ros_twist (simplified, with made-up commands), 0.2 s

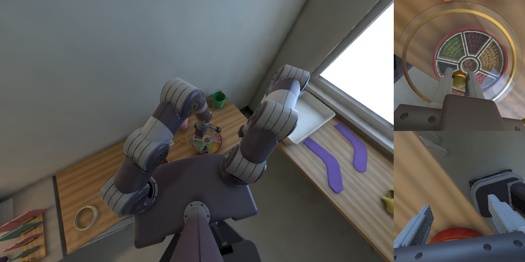R 262 -381 99, 0 0 -100, -99 12 0, 94. L 326 -122 160, 0 1 -100, 74 -68 -1, 25. Base. Camera 2 -17 908, 43 -10 -90, -23 -97 0

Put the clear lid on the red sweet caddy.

right_twist: {linear: {x: 0.000, y: 0.000, z: 0.000}, angular: {x: 0.00, y: 0.00, z: 0.00}}
right_gripper: {position: 0.094}
left_twist: {linear: {x: 0.016, y: -0.151, z: -0.162}, angular: {x: 0.00, y: 0.00, z: 0.00}}
left_gripper: {position: 0.015}
cmd_vel: {linear: {x: 0.000, y: 0.000}, angular: {z: 0.00}}
